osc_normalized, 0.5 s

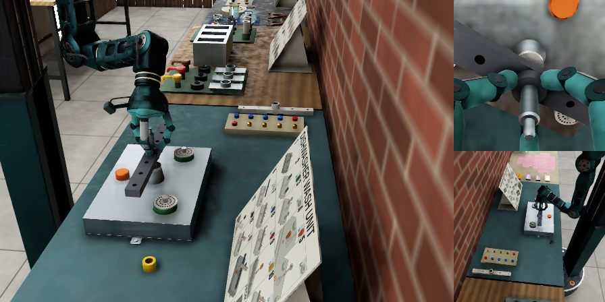R 247 -225 948, -1 0 -100, 20 98 0, 27, tips 0 -22 152, 18 11 152, -19 11 152. Base. Camera 335 -1260 1504, 9 87 -49, 99 -10 0

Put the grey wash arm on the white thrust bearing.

[0.001, -0.001, -0.110, 0.000, 0.000, 0.000, 0.84, 0.000, -0.020, 0.018, 0.025, 0.013, 0.025, -0.021, 0.015, 0.033, 0.000, 0.000, 0.000]
